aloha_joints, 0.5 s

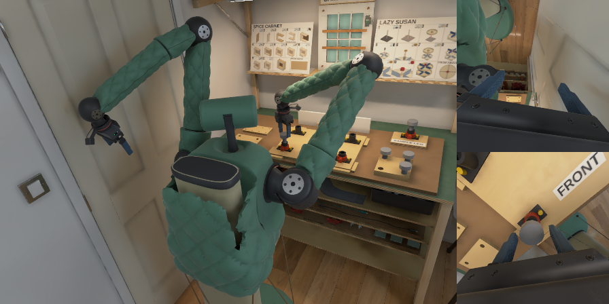R joints 129 16 -124 110 -58 61 106, 654 61 144, 0 0 -100, -53 -85 0, 64. L joints 157 -3 24 135 20 84 13, -119 427 426, 32 12 -94, 6 99 14, 110. Torso joints 575. Base. Camera -765 -585 991, 69 51 -51, 52 -84 -14
[2.747, -0.057, 0.420, 2.349, 0.351, 1.459, 0.221, 1.00, 2.246, 0.278, -2.163, 1.919, -1.014, 1.069, 1.854, 0.59, 0.575, 0.000, 0.000, 0.000]

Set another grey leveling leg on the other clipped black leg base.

[2.745, -0.057, 0.421, 2.349, 0.352, 1.460, 0.222, 1.00, 2.248, 0.456, -2.144, 1.967, -1.068, 1.169, 1.455, 0.59, 0.575, 0.000, 0.000, 0.000]
